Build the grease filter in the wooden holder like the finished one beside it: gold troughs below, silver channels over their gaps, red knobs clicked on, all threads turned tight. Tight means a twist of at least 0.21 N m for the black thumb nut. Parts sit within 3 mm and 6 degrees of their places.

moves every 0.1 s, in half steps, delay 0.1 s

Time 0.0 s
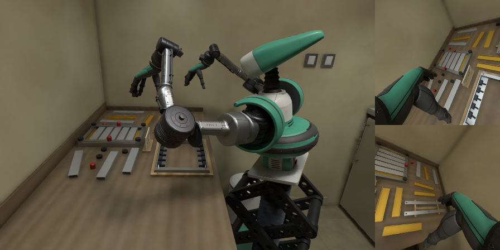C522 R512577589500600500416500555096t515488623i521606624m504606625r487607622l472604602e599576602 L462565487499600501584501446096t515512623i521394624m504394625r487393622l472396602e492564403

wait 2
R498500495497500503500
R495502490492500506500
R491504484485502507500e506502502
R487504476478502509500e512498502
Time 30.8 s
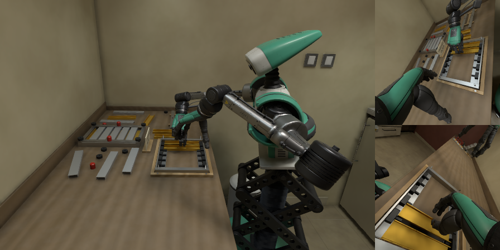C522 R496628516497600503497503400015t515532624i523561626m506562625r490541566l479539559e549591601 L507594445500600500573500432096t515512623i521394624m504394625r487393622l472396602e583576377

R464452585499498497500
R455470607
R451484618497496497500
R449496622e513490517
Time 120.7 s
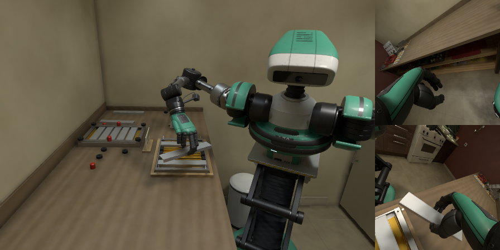C522 R501607451500600500551500414032t515523624i524569625m506569625r490542556l478541551e505561552 L638594377500600500585500553016t515469625i523439626m507438626r490460566l479461559e724571435

B503502472
B505503456
B506503444
B508504435
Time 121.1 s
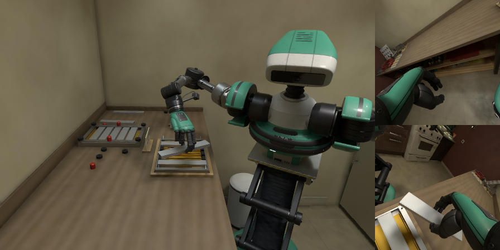C522 R499607460500600500543500410032t515523624i524569625m506569625r490542556l478541551e513561561 L628594373500600500589500545016t515469625i523439626m507438626r490460566l479461559e717571420

B508504428
Ri500494499m500494498r500501499 B508504424
B508504423
B508505427
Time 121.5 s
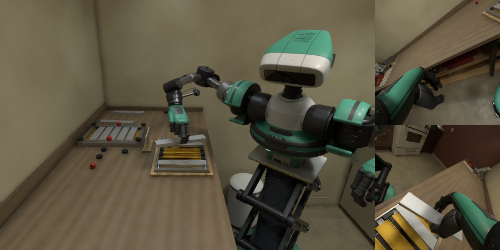C522 R495607480500600500523500403032t515523624i524569625m506569625r490542556l478541551e531561577 L604594368500600500597500526016t515469625i523439626m507438626r490460566l479461559e701571395

B508504433
B507503443
B505503455
B503502469
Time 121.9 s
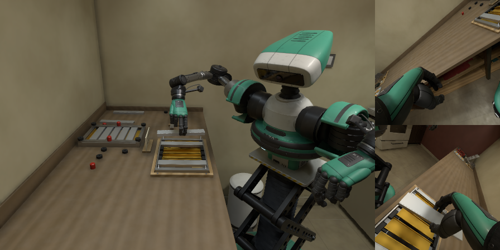C522 R496607497500600500505500400032t515523624i524569625m506569625r490543556l478541551e547561586 L582594368500600500600500508016t515469625i523438626m507438626r490460566l479461559e684571378

B501501484
hold
hold
hold
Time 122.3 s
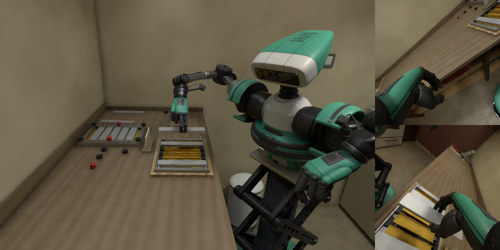C522 R497607502500600500501500400032t515523624i524569625m506569625r490543556l478541551e550561587 L577594369500600500600500504016t515469625i523439626m507438626r490460566l479461559e681571376

hold
R501514498
R501530498
R501556498
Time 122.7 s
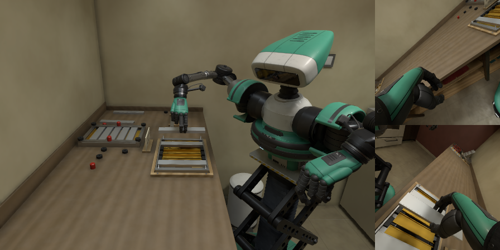C522 R497609501500600500501500400032t515523624i524569625m506569625r490543556l478541551e550561587 L577594369500600500600500504016t515469625i523439626m507438626r490460566l479461559e681571376

R499574497500498500500
R501582498
R501574498
R501552498
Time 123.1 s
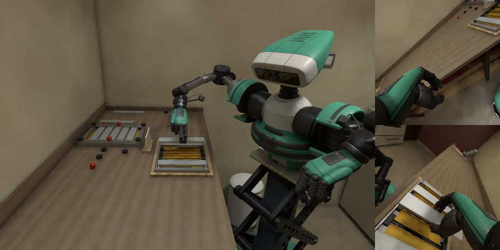C522 R497624501500600500502500400032t515523624i524569625m506569625r490543556l478541551e547561586 L577594369500600500600500504016t515469625i523439626m507438626r490460566l479461559e681571376

R500528500
R500510500
Rt502512498m499494498
R500500500
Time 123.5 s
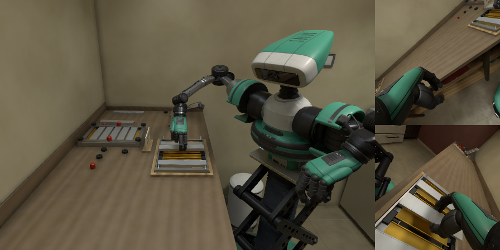C522 R497629501500600500502500400032t515523624i524569625m506569625r490543556l478541551e546561586 L577594369500600500600500504016t515469625i523439626m507438626r490460566l479461559e681571376

hold
hold
R501504498500502500500
R503508499
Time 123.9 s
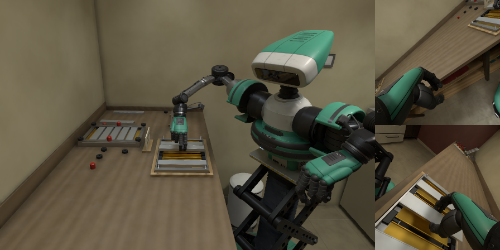C522 R497630501500600500502500400032t516523625i524569625m506569625r490543556l478541551e546561586 L577594369500600500600500504016t515469625i523439626m507438626r490460566l479461559e681571376

R503514499500502500500
R503518499500502500500
R503522499
R501522498
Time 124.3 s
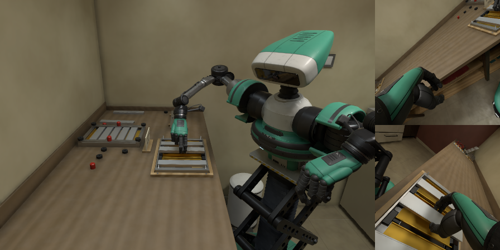C522 R497633501500600500500500400032t516523625i524569625m506569625r490543556l478541551e546561586 L577594369500600500600500504016t515469625i523439626m507438626r490460566l479461559e681571376

R500516500
R500508500
R500504500
hold
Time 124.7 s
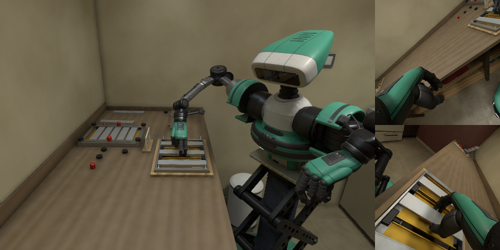C522 R497636500500600500500500400032t516523625i524569625m506569625r490543556l478541551e545562586 L577594369500600500600500504016t515469625i523439626m507438626r490460566l479461559e681571376

hold
Rt501509498i499495499m500496498
Rt500503500i500498500m500498500
Rt500499500i500501500m500501500
Rt500499500i500501500m500501500
Rt500498500i500502500m500502500
Rt500498500i500502500m500502500
Ri500502500
R500500500i500502500r500499502l500499502
Rt500501500m500501500r500499504l500499503
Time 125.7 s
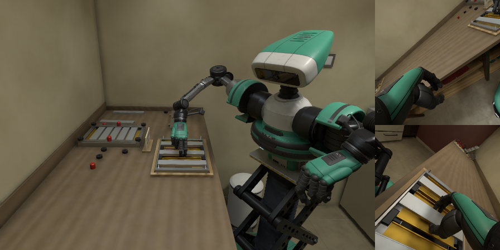C522 R497636500500600500500500400038t515519625i524572626m506572625r490542556l478541551e545562586 L577594369500600500600500504016t515469625i523439626m507438626r490460566l479461559e681571376

Rr500498507l500499503
Ri499500500l501499505
R500494500
R500486500r500500502l500500503
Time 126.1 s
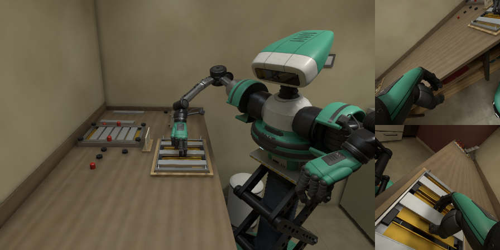C522 R497636500500600500500500400038t516520625i524573626m506573625r490540562l478540556e545562586 L577594369500600500600500504016t515469625i523439626m507438626r490460566l479461559e681571376

R499470502500502500500r500500502l500500502
R494456506500508500500r500500502l500500502
R481442519500524500500r500500502
R464432532500542500500
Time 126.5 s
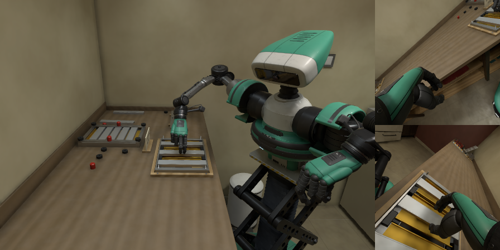C522 R496629501500600500496500400038t516520625i523573626m506573625r490540565l478540559e549560586 L577594369500600500600500504016t515469625i523439626m507438626r490460566l479461559e681571376

R445430549500562500500r500500501
R430432563500580500500
R420438572500592500500
R414444576500596500500
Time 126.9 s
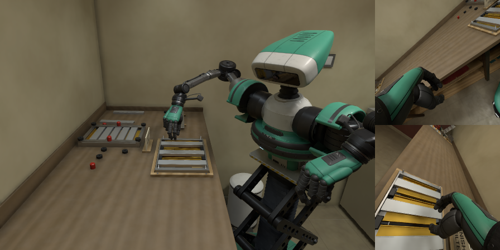C522 R484615512500600500450500413038t516520625i523573626m506573625r490540566l478540559e559551586 L577594369500600500600500504016t515469625i523439626m507438626r490460566l479461559e681571376

R413456576500600500500
R410470577500602500500
R409484579500604500500e468426451
R407494580500604500500e445458462
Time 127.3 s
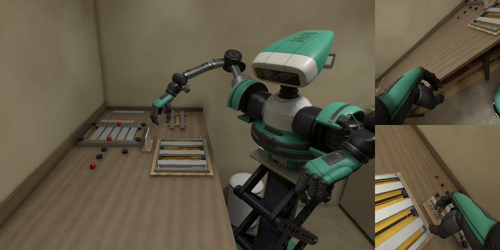C522 R466607529501600500406501467038t516520625i523573626m506573625r490540566l478540559e558536578 L578594369500600500600500504016t515469625i523438626m507438626r490460566l479461559e681571376

R404500583502606501500e428478464
R403504585502608501500e412490461
R406508584502608501500e399500455
R408510583502606501500e392512450
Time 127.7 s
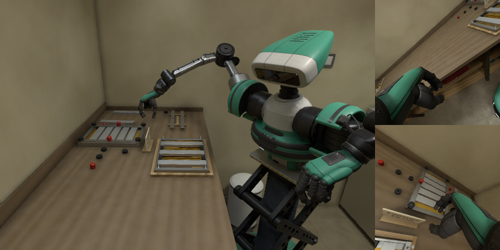C522 R447606546501600499409501541038t516520625i523573626m506573625r490540566l478540559e541533570 L577594369500600500600500504016t515469625i523439626m507438626r490460566l479461559e681571376

R417514575502596501500e394528451
R424516567502586501500e399554461
R431518565502578501500e406564461
R441518562500572500500
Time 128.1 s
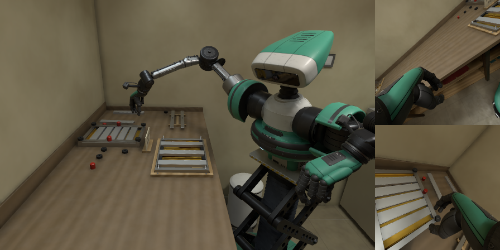C522 R430608560500600500453500588038t516520625i523573626m506573625r490540566l478540559e520542561 L577594369500600500600500504016t515469625i523439626m507438626r490460566l479461559e681571376

R447516556500566500500
R453512543502556501500
R460510535502544501500
R475508523502528501500
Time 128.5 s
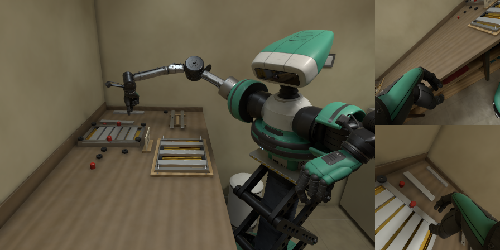C522 R420611570500600500495500600038t516520625i523573626m506573625r490540566l478540559e504552545 L577594369500600500600500504016t515469625i523439626m507438626r490460566l479461559e681571376

R489504513
R498498506500504500500
hold
hold
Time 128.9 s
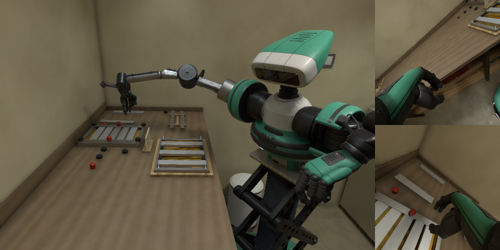C522 R417611573500600500504500600038t516520625i523573626m506573625r490540566l478540559e502556541 L577594369500600500600500504016t515469625i523439626m507438626r490460566l479461559e681571376

hold
B500497500
B499487500
B499474500
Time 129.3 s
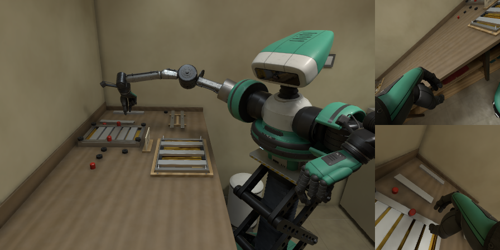C522 R417611573500600500504500600038t516520625i523573626m506573625r490540566l478540559e501556543 L577594369500600500600500504016t515469625i523439626m507438626r490460566l479461559e680571378

B498462500
R494510511 B498454500
B498450500
B498453500
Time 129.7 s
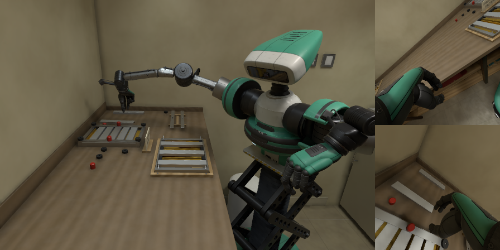C522 R409612588500600500504500600038t516520625i523573626m506573625r490540566l478540559e492556559 L570594384500600500600500504016t515469625i523439626m507438626r490460566l479461559e672571393

B498460500
B499471500
B500484500
hold
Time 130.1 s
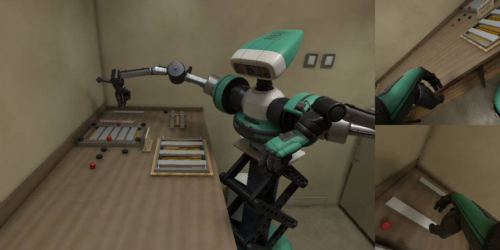C522 R402612602500600499504501600038t516520625i523573626m506573625r490540566l478540559e486556570 L562593398500600500600500504016t515469625i523438626m507438626r490460566l479461559e666571405

hold
hold
hold
hold
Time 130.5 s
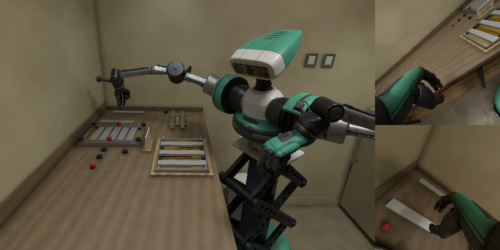C522 R402611600500600500504500600038t516520625i523573626m506573625r490540566l478540559e486556570 L562594396500600500600500504016t515469625i523439626m507438626r490460566l479461559e666571404

hold
hold
hold
R501514498t499497500i500503500m500503500
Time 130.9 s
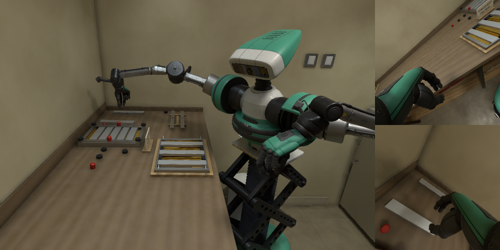C522 R402612601500600500504500600038t516520625i523573626m506573625r490540566l478540559e486556570 L562594397500600500600500504016t515469625i523439626m507438626r490460566l479461559e666571404

R501534498t499496500i500505500m500505500
R501554498
R501560498
R501552498
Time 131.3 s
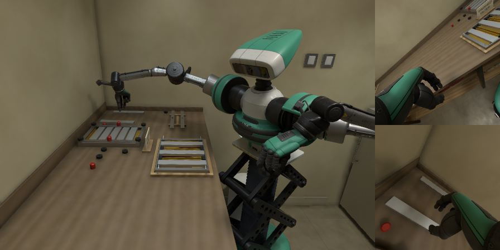C522 R402621601500600500504500600046t515517625i523578626m506578625r490540566l478540559e485559570 L562594397500600500600500504016t515469625i523439626m507438626r490460566l479461559e666571404

R501534498t500499500
R501516498
R502506501
hold
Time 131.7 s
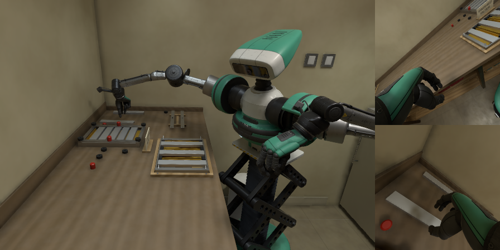C522 R402626600500600500504500600047t515516625i523578626m506578625r490540566l478540559e485561570 L562594397500600500600500504016t515469625i523439626m507438626r490460566l479461559e666571404

hold
hold
R497508501
R495520502
R493534502
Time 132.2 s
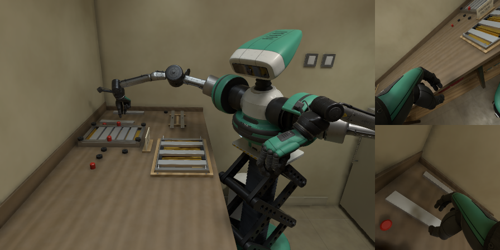C522 R402627601500600500504500600047t515516625i523578626m506578625r490540566l478540559e484563570 L562594397500600500600500504016t515469625i523439626m507438626r490460566l479461559e666571404

R492542504500498500500
R492546504
R495540502
R497526501
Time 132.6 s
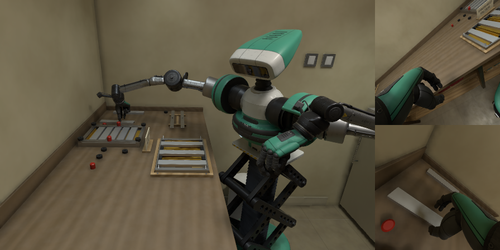C522 R400636601500600500503500600047t515516625i523578626m506578625r490540566l478540559e483570567 L562594397500600500600500504016t515469625i523438626m507438626r490460566l479461559e666571404

R500512500
R500504500
R502504501
hold
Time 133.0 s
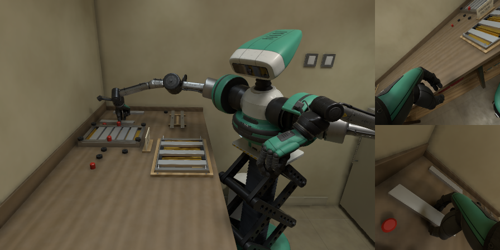C522 R400638601500600500503500600047t515516625i523578626m506578625r490540566l478540559e482571567 L562594397500600500600500504016t515469625i523439626m507438626r490460566l479461559e666571404

R500502500
hold
hold
R500498500t500503500i500497500m500497500
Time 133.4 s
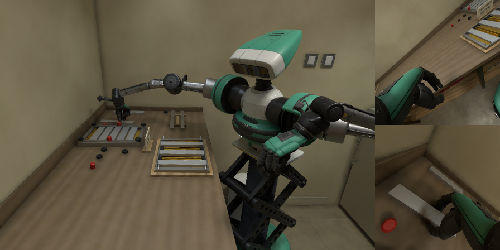C522 R400639601500600500503500600047t515516625i523578625m506578625r490540566l478540559e482571567 L562594397500600500600500504016t515469625i523438626m507438626r490460566l479461559e666571404

R500494500t500506500i500495500m500495500
Ri500495500
R500496500t500505500i500495500m500495500
Rt500505500i500495500m500495500
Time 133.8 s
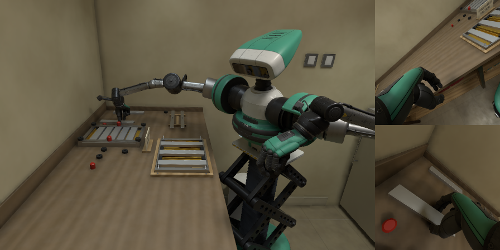C522 R400638601500600500503500600036t515521625i523573626m506573625r490540566l478540559e483571567 L562594397500600500600500504016t515469625i523438626m507438626r490460566l479461559e666571404

R500498500t500505500i500495500m500495500
Rt500500499i500499500m500498500
R500498500t500505498i500498499
R500494500t501510498i500496499m500497499r500500498l501500498
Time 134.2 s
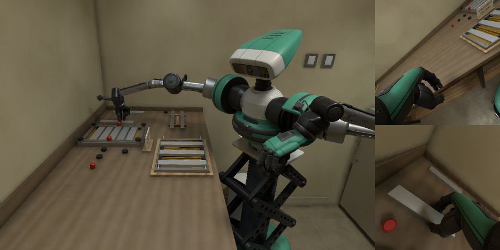C522 R400638601500600500503500600034t515522624i524571626m506570626r490540566l478540559e483571567 L562594397500600500600500504016t515469625i523439626m507438626r490460566l479461559e666571404

R500486500t501514497i499494498m500496498r500500497
R502470501t501512498i499494499m500495498l501500497
R503454497500498500500m500494498r500500497
R512440485500490500500r500500497l500500498
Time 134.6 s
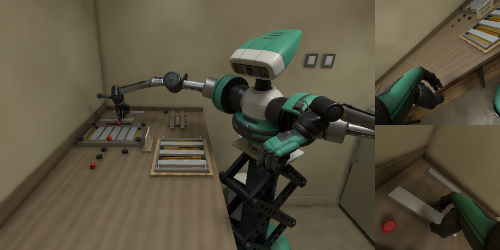C522 R400632601500600500503500600032t515524624i523570625m506570625r490540563l479540556e483567568 L562594397500600500600500504016t515469625i523439626m507438626r490460566l479461559e666571404

R522432474500478500500l500500498
R538432458500464500500r500500497l500500498
R547438444500454500500
R556442430499444502500r500501497l500501498e577460594
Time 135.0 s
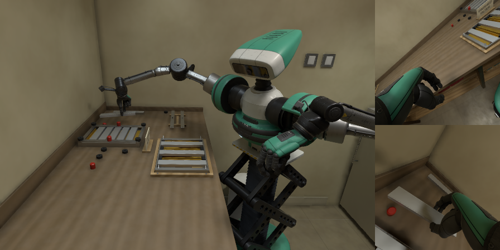C522 R407619593500600500480500598032t515524624i523570625m506570625r490540559l479540554e494550581 L562594397500600500600500504016t515469625i523439626m507438626r490460566l479461559e666571404

R562444420500436500500
R568452413500430500500
R572462408500426500500r500501498l500501498e573506572
R578476404498424499500e567506557
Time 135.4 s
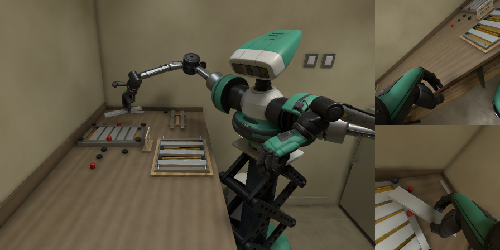C522 R420610576499600501437499578032t515524624i523570625m506570625r490541557l478541552e510549599 L562594397500600500600500504016t515469625i523438626m507438626r490460566l479461559e666571404

R580488403499422497500e563502545
R580496403501420498500r499501499e558492533
R580498403501418498500e554482523
R580500403499420497500e549480517
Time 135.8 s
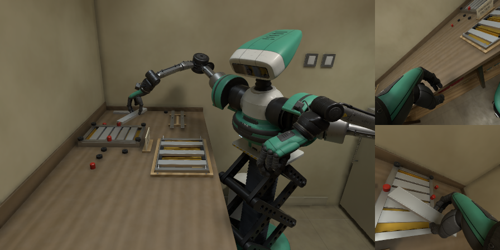C522 R436609556499600501405499532032t515524624i523570625m506570625r490542556l478542551e522547606 L562594397500600500600500504016t515469625i523439626m507438626r490460566l479461559e666571404

R579500405499420497500
R579500405499420497500
R579498405498418499500
R578498404498418499500
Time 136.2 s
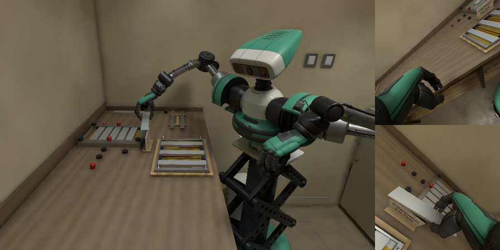C522 R452609536499600501403500475032t515524624i523570625m506570625r490542556l478542551e528547609 L562594397500600500600500504016t515469625i523439626m507438626r490460566l479461559e666571404

R578498404498420499500
R578502404499420497500
R577508406499422497500
R574520407498422499500
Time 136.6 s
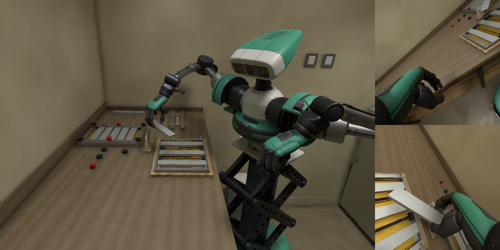C522 R468610516499600501432500427032t515524624i523570625m506570625r490542556l478542551e523555609 L562594397500600500600500504016t515469625i523439626m507438626r490460566l479461559e666571404

R572534408498424499500
R568544413498428499500
R564552418499432497500
R556552430501442498500
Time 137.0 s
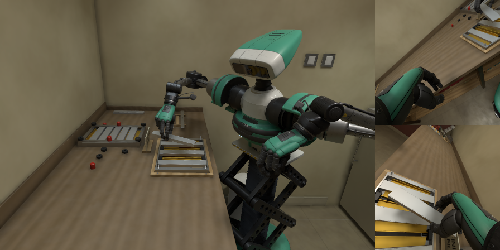C522 R484620496500600500483500401032t515524624i523570625m506570625r490542556l478542551e506582603 L562594397500600500600500504016t515469625i523439626m507438626r490460566l479461559e666571404

R545548444498454499500
R530538462498472499500
R515524482498486499500
R506512496
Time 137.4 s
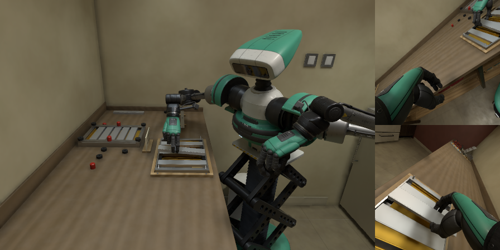C522 R489627489500600500501500400032t515524624i523570625m506570625r490542556l478542551e501598594 L562594397500600500600500504016t515469625i523439626m507438626r490460566l479461559e666571404

R502506501500498500500
R500502500
hold
hold
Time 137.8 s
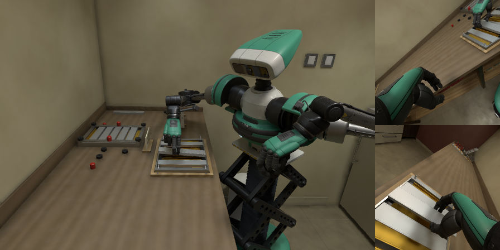C522 R489628489500600500502500400032t515524624i523570625m506570625r490542556l478542551e501598594 L562594397500600500600500504016t515469625i523438626m507438626r490460566l479461559e666571404

R500500500
R500504500499500497500
R500508500499500496500
R498514499500500494500
R499518497501500492500
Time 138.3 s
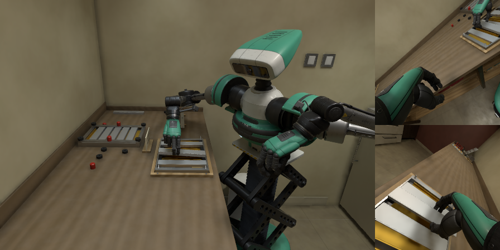C522 R489629489502600500502500400032t515524624i523570625m506570625r490542556l478542551e502598594 L562594397500600500600500504016t515469625i523438626m507438626r490460566l479461559e666571404

R499518497500500494500
R498516499499500496500
R500512500
R502508501
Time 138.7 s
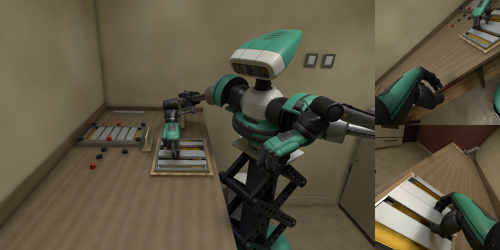C522 R489633489506600500502500400032t515524624i523570625m506570625r490542556l478542551e502600593 L562594397500600500600500504016t515469625i523439626m507438626r490460566l479461559e666571404

hold
R500502500
hold
hold
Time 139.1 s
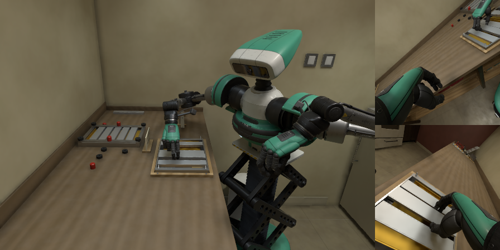C522 R489634489506600500502500400032t515524624i523570625m506570625r490542556l478542551e502600593 L562594397500600500600500504016t515469625i523439626m507438626r490460566l479461559e666571404

hold
Rt500506499i500497499m500497499
Rt500501500i500499500m500499500
Rt500499500i500501500m500501500
Rt500498500i500502500m500502500
Rt500498500i500502500m500502500
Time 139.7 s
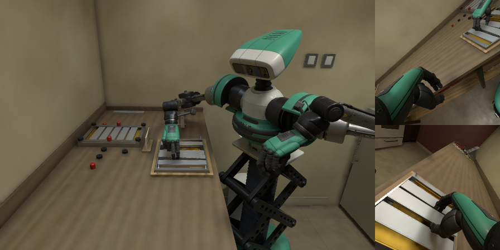C522 R489634489506600500502500400034t515523624i524572626m506572625r490542556l478542551e502600593 L562594397500600500600500504016t515469625i523439626m507438626r490460566l479461559e666571404

Rt500498500
Rm500501500
Rt500497500i500501500m500501500
hold
